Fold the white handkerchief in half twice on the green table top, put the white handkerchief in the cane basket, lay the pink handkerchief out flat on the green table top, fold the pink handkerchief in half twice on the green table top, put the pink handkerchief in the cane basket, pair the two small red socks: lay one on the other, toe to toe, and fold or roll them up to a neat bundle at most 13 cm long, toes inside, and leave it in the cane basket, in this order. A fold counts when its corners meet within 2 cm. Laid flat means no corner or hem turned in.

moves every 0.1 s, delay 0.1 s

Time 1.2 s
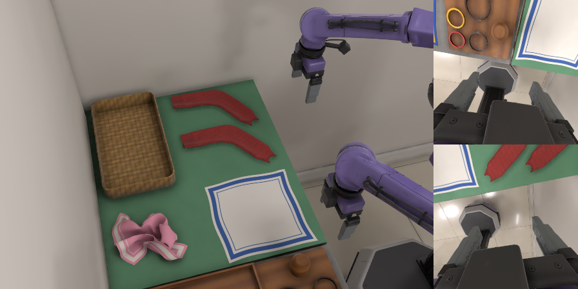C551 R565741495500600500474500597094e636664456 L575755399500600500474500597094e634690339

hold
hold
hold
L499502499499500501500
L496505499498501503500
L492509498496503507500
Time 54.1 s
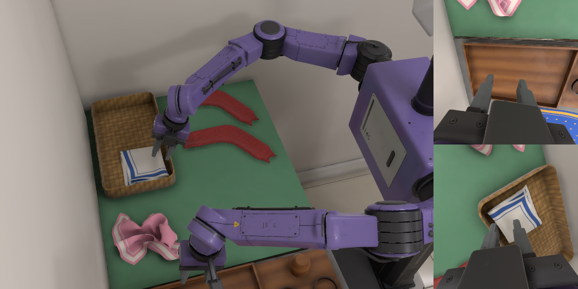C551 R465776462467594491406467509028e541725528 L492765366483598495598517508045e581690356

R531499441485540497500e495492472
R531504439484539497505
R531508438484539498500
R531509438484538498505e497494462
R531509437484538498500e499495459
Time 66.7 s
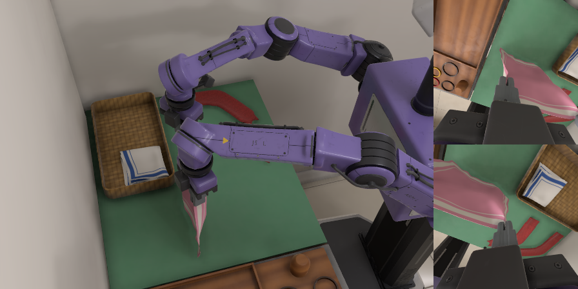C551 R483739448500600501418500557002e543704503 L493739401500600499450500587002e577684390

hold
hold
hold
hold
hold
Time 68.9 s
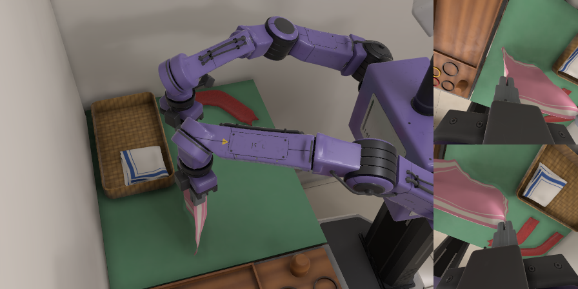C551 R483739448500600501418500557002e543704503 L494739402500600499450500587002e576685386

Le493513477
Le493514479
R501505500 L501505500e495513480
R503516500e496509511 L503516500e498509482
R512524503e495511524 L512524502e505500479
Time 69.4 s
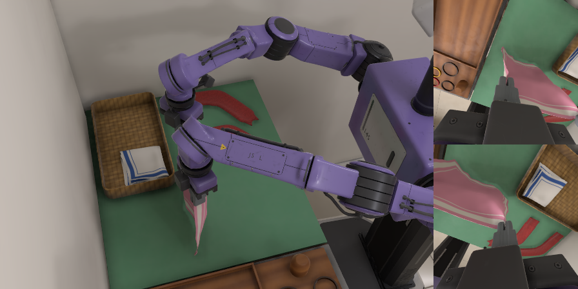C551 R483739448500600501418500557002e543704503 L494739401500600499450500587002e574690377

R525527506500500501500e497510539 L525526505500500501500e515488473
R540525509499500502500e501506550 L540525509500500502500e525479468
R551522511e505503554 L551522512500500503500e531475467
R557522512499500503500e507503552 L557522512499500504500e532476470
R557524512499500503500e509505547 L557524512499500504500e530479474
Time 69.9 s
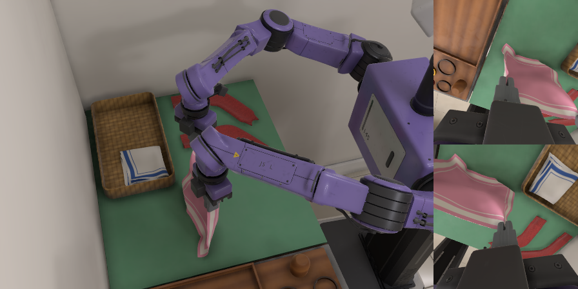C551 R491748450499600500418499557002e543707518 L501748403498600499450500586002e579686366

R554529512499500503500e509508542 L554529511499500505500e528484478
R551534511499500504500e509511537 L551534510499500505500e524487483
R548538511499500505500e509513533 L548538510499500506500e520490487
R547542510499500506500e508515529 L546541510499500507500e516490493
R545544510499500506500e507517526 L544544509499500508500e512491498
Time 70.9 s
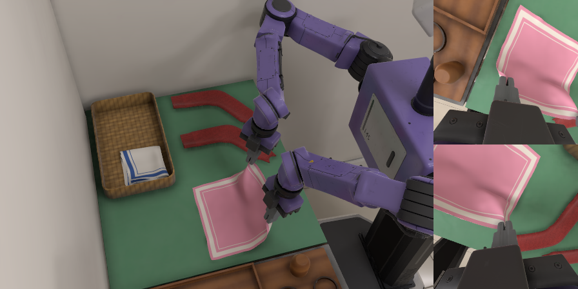C551 R530778458483598497419488557002e549717543 L540778411479598494450494587002e593675360

R528542506499500506500e501520506 L528542506499500508500e490493542
R528542506499500506500e500521504 L527542506499500508500e487496548
R523535505498500505500 L524535505499500506500
R516522503 L516522503
L508510501
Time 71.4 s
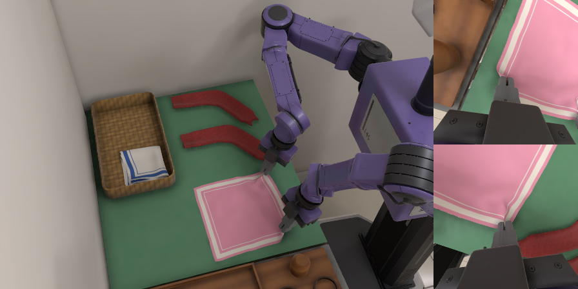C551 R542794461475597495421482558002e549725546 L551795414468594492451491587002e589673376

hold
hold
hold
R501500501500500500511 L502500500500501500510
R503499502501500500523 L504500500500500500523
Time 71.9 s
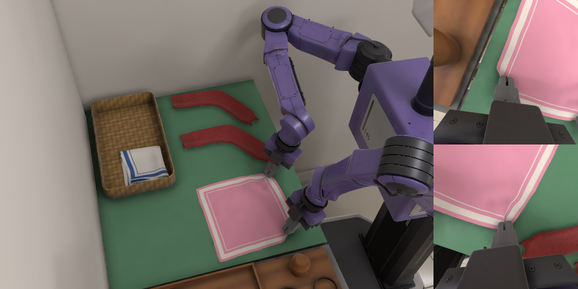C551 R544797461474596494421482558002e549726546 L553797414467594492451490587002e588673379

R504498503501500498500 L506498499500500498500
R506495504502500495500 L508495498501500494500
R507488507503499487500 L509488497503501484500e506504462
R508481509505498480500 L511481496505503475500e504516439
R505477507505494479500 L509478495505512473500e503524431
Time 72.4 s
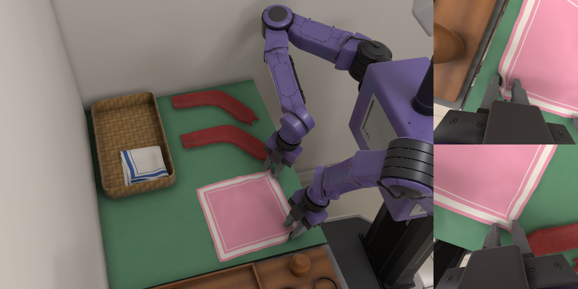C551 R545796463478598496420485558025e550725547 L556796413472596493451492587025e589673376

R502477504504489482500 L506478496503523476500e500528440
R498480502503484488500 L501481497501534484500e499526456
R495483501502480494500 L496483498500542492500e500522467
R492485500501478498500 L493485498500547497500e500519474
R491486498500477499500 L491486498500549499500e500518478
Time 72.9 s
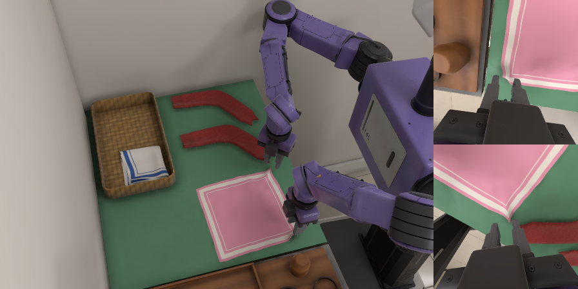C551 R546787465500600500410500544025e551721548 L557788412499600499479500598025e590682354

R490487496500477500500 L490487498499549499500e498518482
R490489495500477500500 L488489499499549499500e496519485
R488491494500477500500 L486491500499549500500e494519488
R487493494500477500500 L485493501500549500500e493519489
R486494492500477500500 L484494501500549500500e492519492
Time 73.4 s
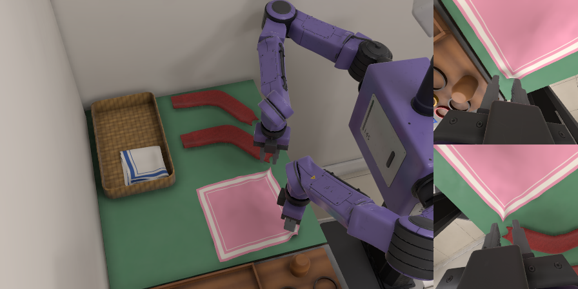C551 R542782463500600500401500514025e550721547 L553783411500600500545501590025e589689346

R486495492500476500500 L483495501500549500500e491519493
R486495491500476500500 L483495502500549500500e491519495
R486496492500478500500 L483496502499547500500e490518497
R490497494500484500500 L488497501499534500500
L493498501
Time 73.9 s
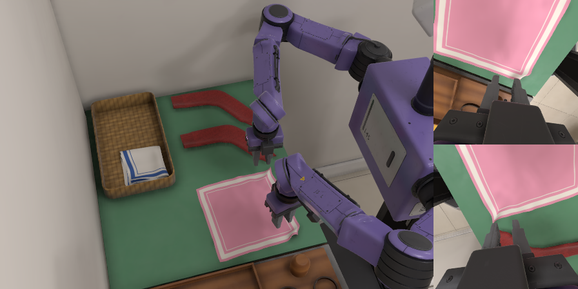C551 R536780460501600501402501482025e548722543 L547781412500600500591500542025e586697344

L498499500500508500500
hold
hold
hold
hold
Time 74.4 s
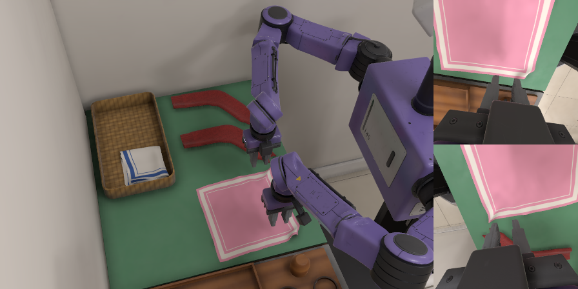C551 R535780459500600500403501474025e547723542 L545780412500600499597500526025e585698343

R505516497500500500487 L520513498500500500486
R511531494500500500475e496517494 L539525496500500500475
R516543492e496523494 L553536494e509509485
R518544494e497525495 L552538495e506512487
R516538501 L535537498e498515495
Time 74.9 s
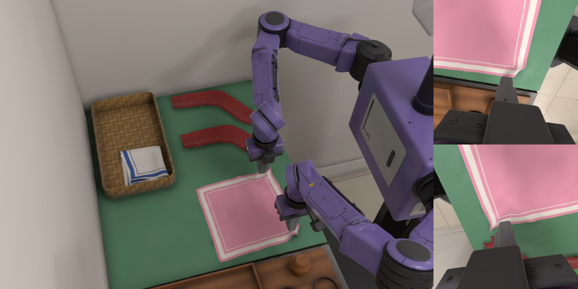C551 R538789458501600501403501474000e546727541 L556788411500600499597501526000e586699341

R514530509 L515532502e491513502
R511521516 L499526505e486513508
R510514518 L491520506e486511509
R507508513 L492513505
R505505507 L495507503
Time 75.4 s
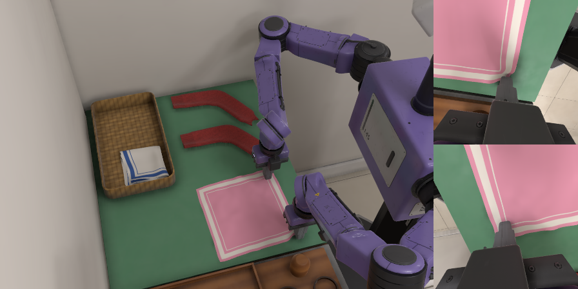C551 R543799462500600500403501474000e548733544 L560799412500600499597500526000e584705341

hold
L499504500
hold
R500502501 L499503500
R499494500 L499495500
R498484499500500500518 L497485500500500499518
R494472495500500500500 L492473501
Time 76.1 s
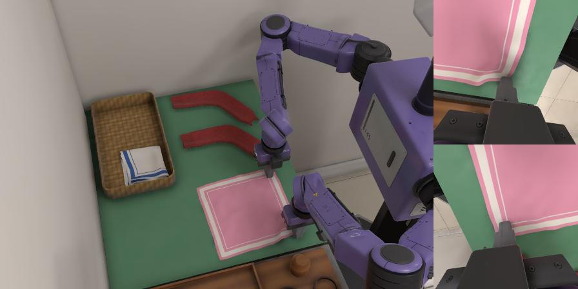C551 R544799463500600500403500474000e549733546 L560800412500600500597500526000e583705342

R490463491500500500537e495481492 L487463502500500500533e508484500
R486457486e493479487 L481457504e507483502
R483457484e492479484 L477456504e506484504
R486467487 L482468504
L489481502
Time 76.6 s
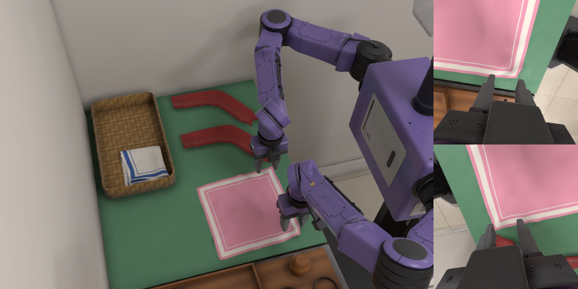C551 R540786459500600500403500474040e547726543 L554786413500600500597500526040e585699342

hold
hold
hold
hold
R512515512500500500503 L513515502500503500503
R522530522500501501500 L524530504500505501504
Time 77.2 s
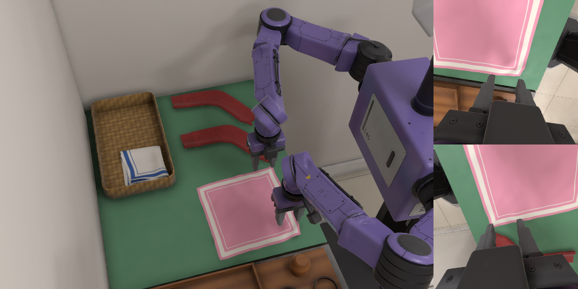C551 R538781457500600500403500474040e546723541 L552781414500600500597500526040e586698343

R526541525e513522525 L528541504499506501500e490516501
R521542521e512523520 L523542504500505501500e491513501
R513537512e507521511 L514538502e488519502
R506530506e504517505 L507531501500502500500e489517502
R503519502 L503520500e492513501
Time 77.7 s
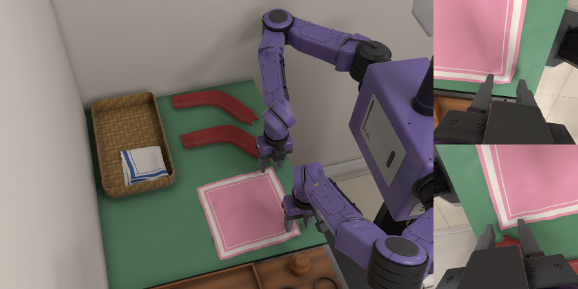C551 R545795465499600500403499475043e550730548 L560795415499600499598501520044e583702344

Le496506501
hold
hold
hold
hold
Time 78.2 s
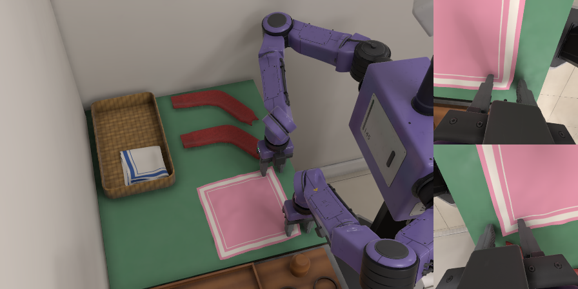C551 R546799465499600500403500475043e551733548 L560800415499600499598501519044e581705344

R500501500
R500502500
L500502500
R500503500
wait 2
R498502500 L499502500
R496502499 L496502499
R494502498500500499490 L494502499500500499489
R492502498 L492502498
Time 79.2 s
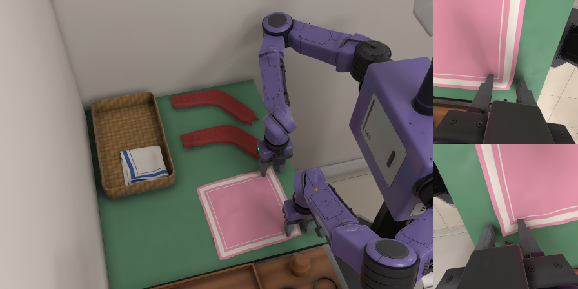C551 R546800465499600500403499475043e551733548 L560800415498600499598502519043e581705344

R492502498500501499487 L492502498500501499489
R492502498 L492502498
R492502498500501500490 L492502498500501500490
R492502498 L491502498
R493502498500501500494 L492502498500500500494
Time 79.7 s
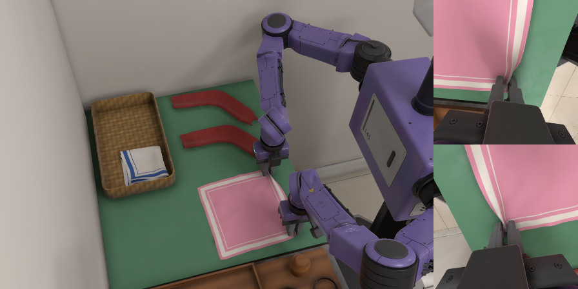C551 R543800464499600500403499476012e550733547 L557800414499600499598501518012e580706344

R495503499500501500494 L495502498500501499494
L497502499
R498502500500500500500 L498502499500500500495
R499502500500499500500 L499502499500499500500
hold
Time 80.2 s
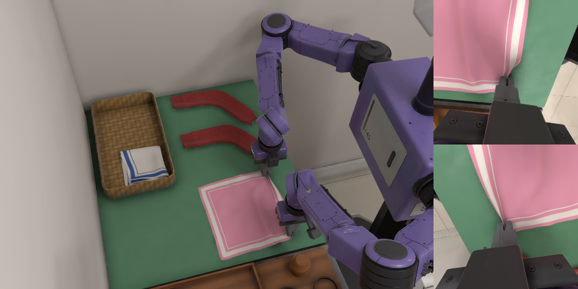C551 R541800464499600500403499476002e550733547 L556800414499600499598501517002e580706344

hold
L499502500500499500500
hold
hold
hold
R488489495500499499500 L488488495500498499500
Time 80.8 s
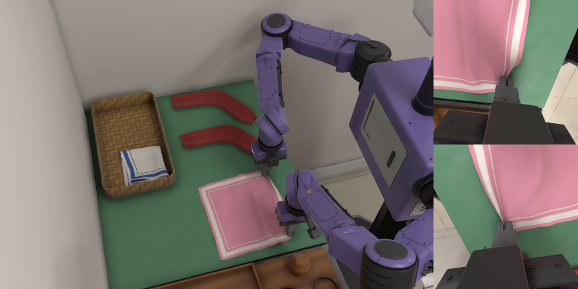C551 R541800464499600500403499475002e550733547 L555800414499600500598501519002e580706344

R476475491500498499500 L476475490500497499500
R466462487 L466462487500495499500e511487494
R463457487500498499500 L464457486500495499500e510487496
R463457486500498499500 L464456486500495499500e508488498
R462460487500498498500 L464459487501495498500
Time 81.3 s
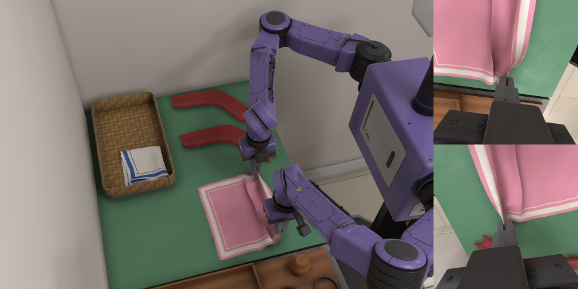C551 R531789461500600500404500473002e548728543 L546789410500600500597500523002e583703343

R462470487501498495500e489490475 L463469486501496495500
R463482487502499492500 L464482486502497491500
R464500487504499486500 L465500486504498485500
R464515487506500482500 L465516487506498480500
R465528487507500478500 L465528487507499476500e468537525
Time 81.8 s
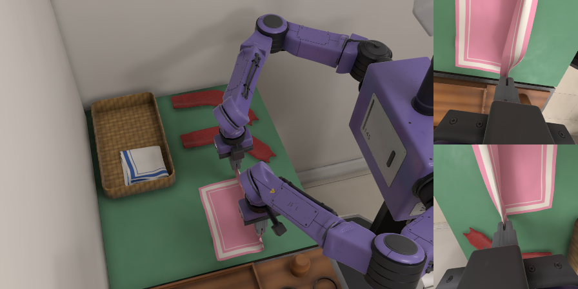C551 R517780455511599503405511472002e543724533 L531780405511599503595489528002e582701345

R467533488507500477500 L467533488508499476500
R476527491505500483500 L477526491506500482500
L488516495
R496506499501500497500
hold
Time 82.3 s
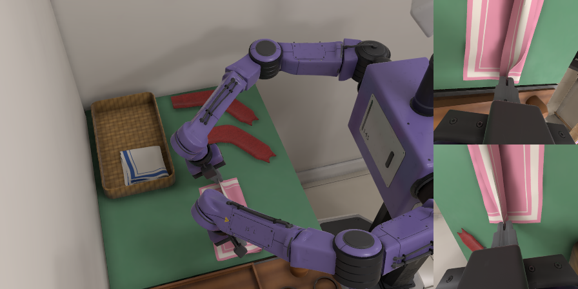C551 R506790451535593510411536473002e539729512 L521790401536593511589462526002e571714354

hold
hold
hold
L500500500
R500501500 L499501500
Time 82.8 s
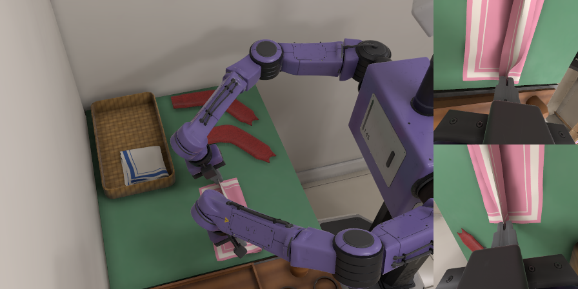C551 R506790452535593510411536473002e539729511 L521790401536593511589462526002e571715355

R494508498 L491507496
R487515494 L482515492
R481521492 L475521489
R479522491500500500509 L473523488500500500510
R484517493 L479516491500500500509
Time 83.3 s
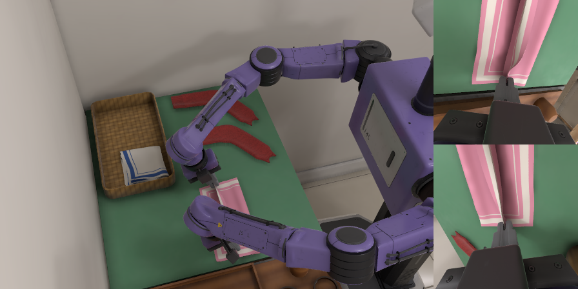C551 R502794450535593510411537474002e539731507 L516794399537592511589462526005e569718358

R490509495500500501511e501510483 L486509495500500501510
R494502497 L492502497
R495498498 L494498498499500501511
R494491498 L494491498
R492484498499500502500 L493484498499500502500
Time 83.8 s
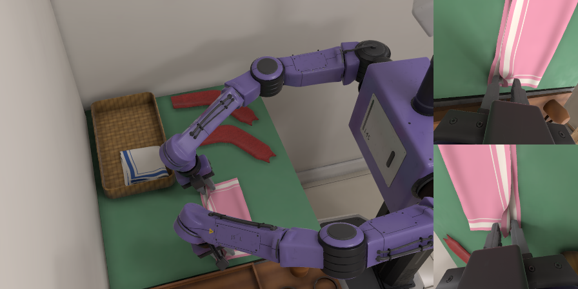C551 R498797448535593510411536474021e539735500 L511797397536593511589462526024e566722362

R494479499497500509500 L495479499497500510500
R499478500495500517500 L499478500495500518500e517471472
R504482502493500524500 L504482501492500526500e524466463
R509488503492500527487 L508487503492500528485e526470463
R510498502492500523500 L510497504493500524500e522478471
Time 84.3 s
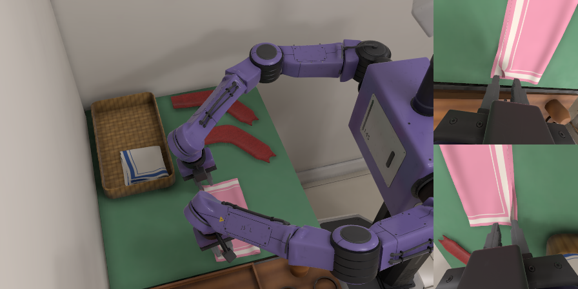C551 R497790448517598506406518472021e539730509 L510790396518598504594482529024e570715357

R511507502494500517491e505505537 L510507504496500518476e515487481
R508517501 L508518503e508497489
R506524501498499505500 L505524501499500506500e502504495
R503526500 L502526500e497510499
R500525500500500501514 L500525500500500501514
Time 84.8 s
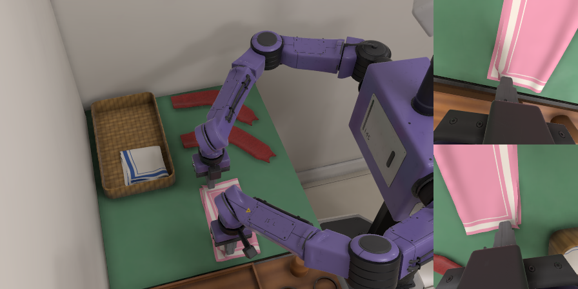C551 R500795449498600499404498471000e540731523 L513794397497600499596503529000e576710349

R497518499 L496517499
R493510498500500500528 L494510498500500500521
R491504498 L490503497
R490503498500500500514 L490502497500501500514
R489503497 L488502497
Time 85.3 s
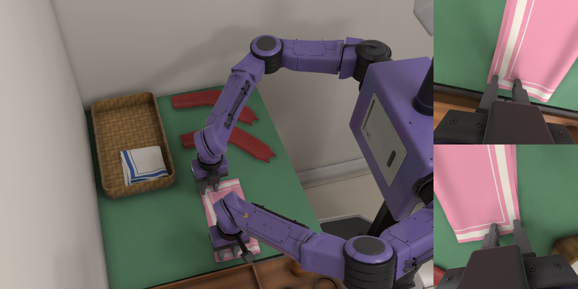C551 R499799448497600499404497471041e540733522 L511799397497600499596503529041e574713350

R489501497 L489500497
R494491497 L493490500
R500480496e500491501 L498478503
R505469496e500487503 L502467506
R508464496e500486503 L505464508
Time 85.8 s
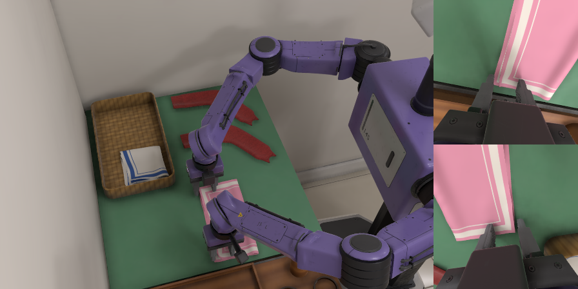C551 R496796447498600499404498471042e540732520 L508796397497600499596503528042e574712351

R506472497e500489502 L504473506
Re500493501 L502485503
hold
R500499500
hold
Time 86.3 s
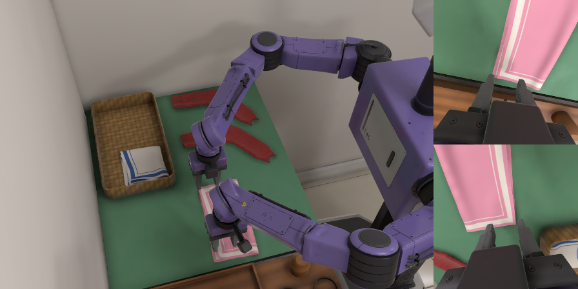C551 R498788446497600499404497471042e540729520 L509788398497600499596503528042e575708351

hold
hold
L502508504500500500479
L504515507500500500460
L505522508500500500460e495510503
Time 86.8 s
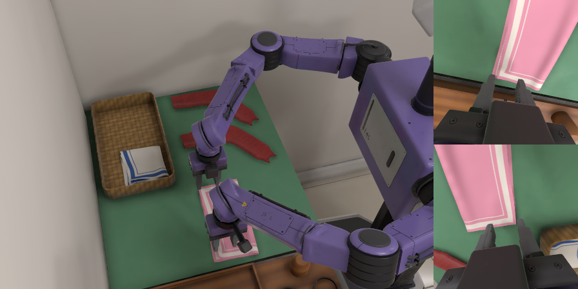C551 R498788446497600499404497471042e540728520 L510789399497600499596503528024e575708351

L504523506e495512502
L499524499e496514500
L494522491e497513499
L491517486e498512498
L490512484e498511498
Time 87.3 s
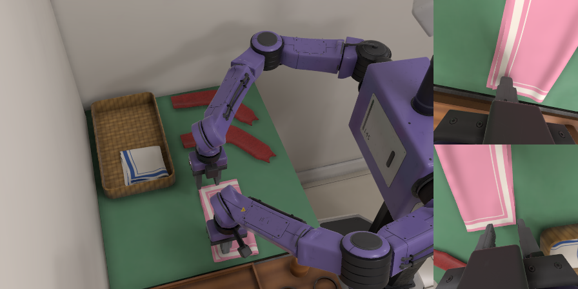C551 R498788446497600499404497471042e540728520 L510797400497600499596503528000e573712352

L492508487
hold
hold
hold
L500504499
L500502499
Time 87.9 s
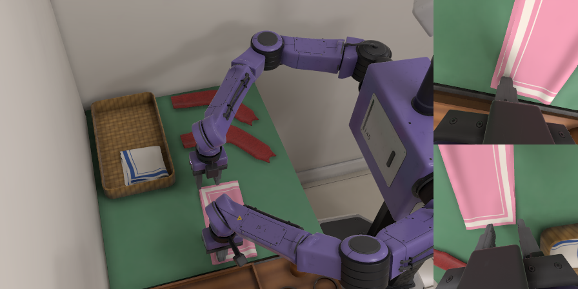C551 R498788446497600499404497471042e540729520 L507799395497600499596503528000e573715351

L501494500
L501483502499500500540
L504468507499500500540
L507459513500500500535e506478501
L508467512e505484500
L505481508
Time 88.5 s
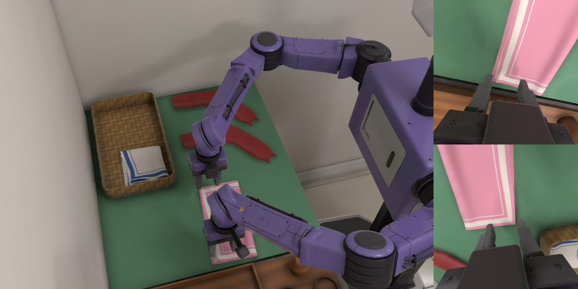C551 R498788446497600499404497471042e540729520 L509790398497600499596503528048e574710351

L502493503
hold
hold
hold
hold
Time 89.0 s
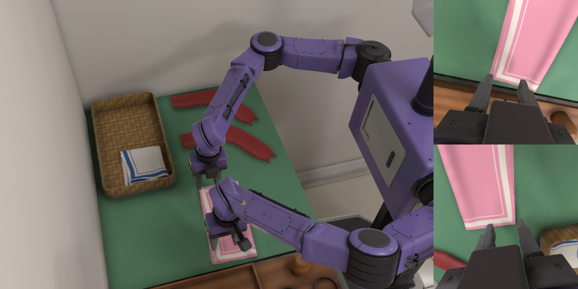C551 R498788446497600499404497471042e540729520 L509787399497600499596503528048e575708351

R506501495496513502500 L496499503500511500500
R513502491492526504500 L492499507499523499500
R518503487488537506500e504497520 L489498510499532499500
R521503486486542507503e504496519 L488498512499536499500e490514510
R522503485486543507500e504496516 L488498512500537499500e491515509
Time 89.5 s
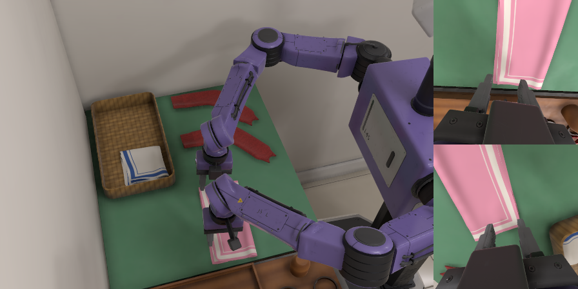C551 R502789444491599493400491499044e540728523 L507787401498600499600502505048e573709353

R522503485486543507500e503495512 L487499512500537499500e491516510
R522503485486543507500e502495507 L487499511500537499500
R521502485486543507500e501493503 L487499512500537500500
R521502485486543507500e499494495 L488499512500537500500
R522503485486543507503e498492491 L488498512500537500500
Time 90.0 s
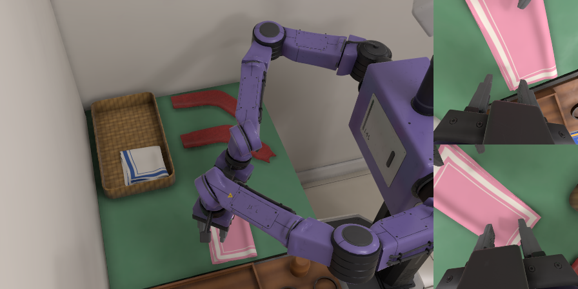C551 R509790438476596485415487551045e541726528 L502786405499600500592501460048e570715357

R522503485486543507500e497492485 L488498511500538499500
R521504485486543507500e496491479 L487498512500538499500
R519506487487540506500e496494475 L488499516499538500500
R517509488488535505500e496497473 L490500521498537501500
R512517492492524504500e496506479 L493502530497538502500
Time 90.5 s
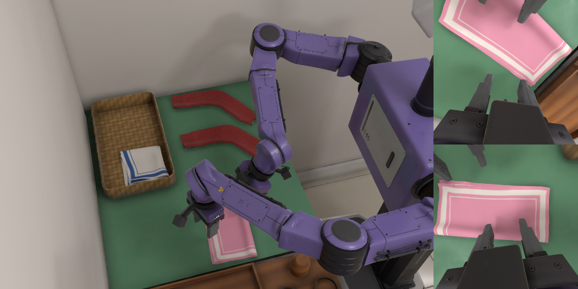C551 R517791432458590487459494591048e540723521 L497785410500600500560500420048e566720363

R507521496495514503500e497509486 L496504540496536503500
R502514505e499508500 L500510552496527503500
R498502516 L503516561
R493494534499501500500 L503518563
R490494549498500499500 L503519561e496517551
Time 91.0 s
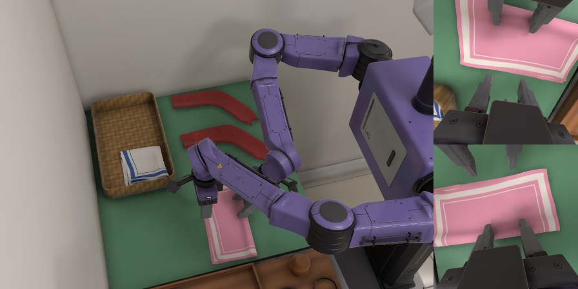C551 R520797432452587490480500598048e539724517 L496788426497600496521497402048e563723376

R488499556 L501521553e499519548
R489504552 L501523544
R492508536499500500500 L500521529
R497511519 L500519515
R500510507 L500513505
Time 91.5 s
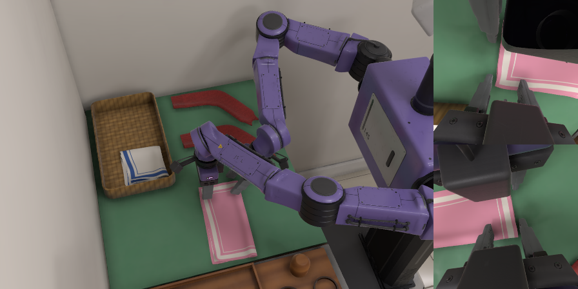C551 R516797452452587488480502598048e545725538 L496797447496600495520496402048e562730395

hold
hold
hold
R500503500500500499500 L500502500
R500503500499500499500
hold
